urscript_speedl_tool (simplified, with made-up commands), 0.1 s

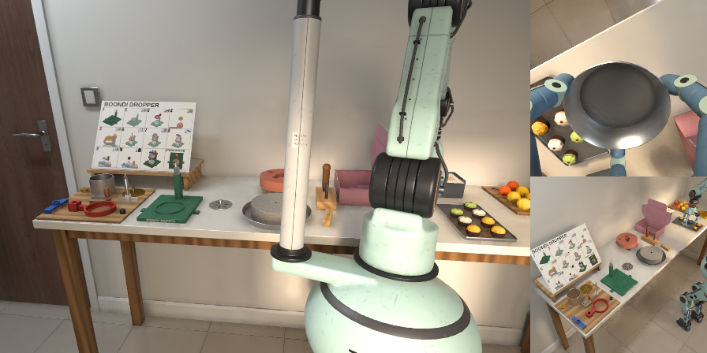R 481 374 998, 0 100 -1, -47 1 88, 93, tips 0 -57 147, 47 26 147, -47 26 147. Base. Camera 525, 0 33 95, 100 0 0

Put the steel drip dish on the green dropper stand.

speedl(in_tool([0.000, 0.000, 0.000, 0.00, 0.00, 0.00]), a=5)
rq_move(114)
set_thumb([0.000, 0.000, 0.000])
set_index([0.000, 0.000, 0.000])
set_middle([0.000, 0.000, 0.000])
set_base([-0.024, 0.077, 0.01])
